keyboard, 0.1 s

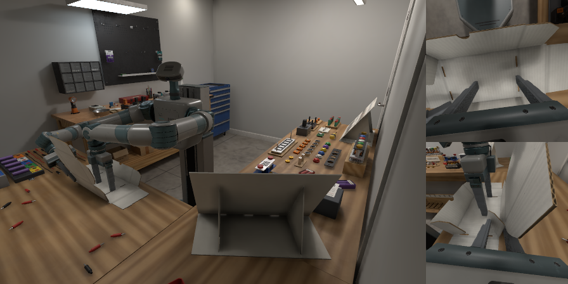R -651 526 932, 72 57 -39, -57 17 -80, 35. L -514 554 900, 0 100 -1, 82 0 -58, 108. Base. Camera 569, 0 36 93, 100 1 0

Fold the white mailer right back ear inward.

R> d2 f1 s4 x12
